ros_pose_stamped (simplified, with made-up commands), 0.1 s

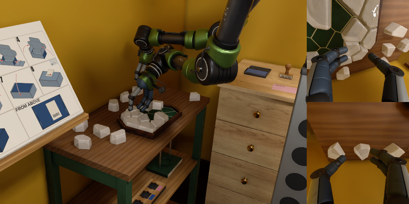R 639 -226 76, 14 0 -99, -5 100 0, 57, tips 0 -38 145, 12 37 146, -12 37 147. L 500 60 73, 25 26 -93, 14 94 30, 48, tips 0 33 145, 12 -32 146, -12 -32 146. Base. Camera -119 1072 641, 43 -80 -42, -87 -49 4
right_pose: {position: {x: 0.6391, y: -0.2265, z: 0.0763}, orientation: {x: -0.027, y: 0.997, z: 0.000, w: 0.072}}
right_gripper: {position: 0.0572}
right_thumb: {thumb_x: 0.0000, thumb_y: -0.0376, thumb_z: 0.1453}
right_index: {index_x: 0.0115, index_y: 0.0366, index_z: 0.1465}
right_middle: {middle_x: -0.0115, middle_y: 0.0367, middle_z: 0.1466}
left_pose: {position: {x: 0.5001, y: 0.0596, z: 0.0727}, orientation: {x: 0.088, y: 0.979, z: 0.142, w: 0.116}}
left_gripper: {position: 0.0480}
left_thumb: {thumb_x: 0.0000, thumb_y: 0.0333, thumb_z: 0.1447}
left_index: {index_x: 0.0115, index_y: -0.0320, index_z: 0.1464}
left_middle: {middle_x: -0.0115, middle_y: -0.0316, middle_z: 0.1464}
base: {forward: 0.0000, left: 0.0000, turn_left: 0.000}

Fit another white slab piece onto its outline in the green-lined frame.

right_pose: {position: {x: 0.6512, y: -0.2141, z: 0.0684}, orientation: {x: 0.073, y: 0.992, z: -0.010, w: 0.101}}
right_gripper: {position: 0.0575}
right_index: {index_x: 0.0115, index_y: 0.0375, index_z: 0.1465}
right_middle: {middle_x: -0.0115, middle_y: 0.0366, middle_z: 0.1467}
left_pose: {position: {x: 0.5133, y: 0.1047, z: 0.0898}, orientation: {x: -0.002, y: 0.989, z: 0.109, w: 0.102}}
left_gripper: {position: 0.0487}
left_thumb: {thumb_x: 0.0000, thumb_y: 0.0333, thumb_z: 0.1457}
left_index: {index_x: 0.0115, index_y: -0.0312, index_z: 0.1462}
left_middle: {middle_x: -0.0115, middle_y: -0.0326, middle_z: 0.1464}
base: {forward: 0.0001, left: 0.0000, turn_left: 0.000}
